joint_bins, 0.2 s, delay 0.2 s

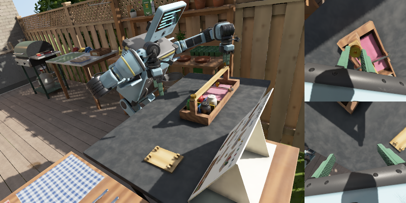R joints 144 69 -80 121 113 -110 7, 393 -326 1014, 1 0 -100, 78 -63 0, 110. L joints 137 43 -86 93 101 -103 98, 541 239 977, -1 0 -100, 71 -70 -1, 28. Torso joints 312. Base. Camera 990 -1011 1425, -61 64 -47, 77 62 -17

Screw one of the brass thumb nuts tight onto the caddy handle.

128 128 128 128 128 128 128 254 128 128 128 128 128 128 128 51 128 128 128 128
